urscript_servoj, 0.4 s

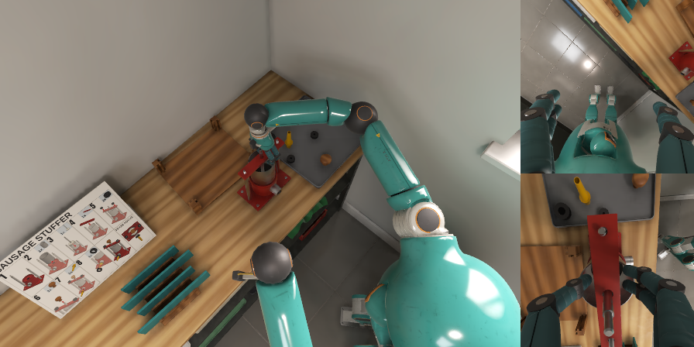R joints 115 89 -97 73 -74 94 48, 499 -507 1027, -6 -4 -100, -75 66 2, 43, tips 0 -31 145, 12 30 146, -12 29 146. L joints 137 33 -67 67 -64 112 -17, 439 -30 1227, 0 0 -100, 0 -100 0, 126, tips 0 75 145, 12 -74 147, -12 -74 147. Torso joints 442. Base. Camera 414 115 2076, 8 -46 -88, -100 -7 -6
servoj([2.0156, 1.5569, -1.6900, 1.2816, -1.2859, 1.6390, 0.8319]) # right
rq_move(169) # right
set_thumb([0.000, -0.031, 0.145]) # right
set_index([0.012, 0.030, 0.146]) # right
set_middle([-0.012, 0.029, 0.146]) # right
servoj([2.3903, 0.5760, -1.1652, 1.1755, -1.1228, 1.9611, -0.2987]) # left
rq_move(0) # left
set_thumb([0.000, 0.075, 0.145]) # left
set_index([0.012, -0.074, 0.147]) # left
set_middle([-0.012, -0.074, 0.147]) # left
set_torso([0.442])
set_base([0.000, 0.000, 0.0000])

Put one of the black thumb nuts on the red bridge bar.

servoj([2.0292, 1.5552, -1.6828, 1.2713, -1.2879, 1.6609, 0.8287]) # right
rq_move(164) # right
set_thumb([0.000, -0.032, 0.145]) # right
set_index([0.012, 0.031, 0.146]) # right
set_middle([-0.012, 0.030, 0.146]) # right
servoj([2.3898, 0.5765, -1.1651, 1.1765, -1.1226, 1.9609, -0.2984]) # left
set_base([0.000, 0.000, -0.0004])
